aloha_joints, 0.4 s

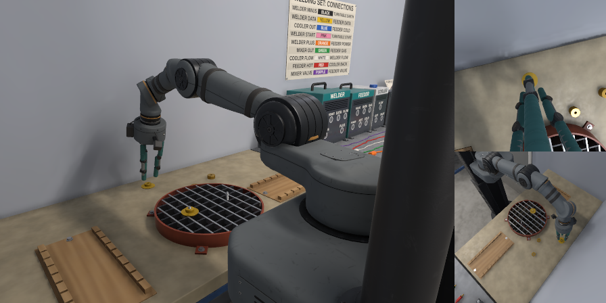R joints 15 -15 69 42 -18 63 -46, 802 -43 56, 27 -2 -96, 48 -87 15, 36. Torso joints 792. Base. Camera -121 408 440, 71 -63 -30, -67 -75 -1
[0.263, -0.269, 1.204, 0.728, -0.320, 1.100, -0.800, 0.28, 0.792, 0.000, 0.000, 0.000]

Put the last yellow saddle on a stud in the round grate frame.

[0.244, -0.246, 1.240, 0.684, -0.321, 1.108, -0.806, 0.28, 0.792, 0.000, 0.000, 0.000]
